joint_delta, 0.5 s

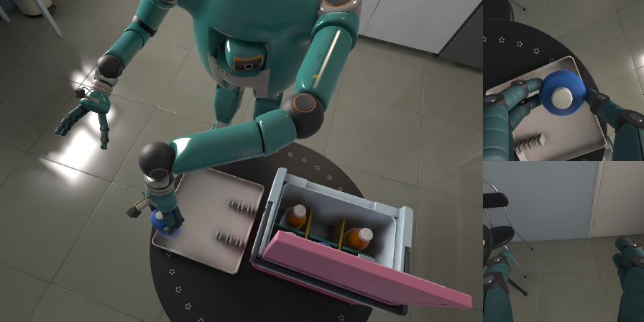R joints -5 34 12 130 20 -40 110, 466 -388 870, 94 -1 -35, -1 -100 -1, 126, tips 0 -75 146, 12 74 147, -12 74 147. L joints 105 23 -76 60 -99 76 -57, 619 -45 903, 24 -8 -97, -44 -90 -3, 50, tips 0 33 145, 12 -34 147, -12 -33 146. Torso joints 445. Base. Camera 754 188 1619, -44 -11 -89, -31 95 3

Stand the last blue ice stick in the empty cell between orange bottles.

R499500500500500501500500t500500500i500500500m500500500 L566649551684562605562485t500477493i500519496m500518496 B500500500
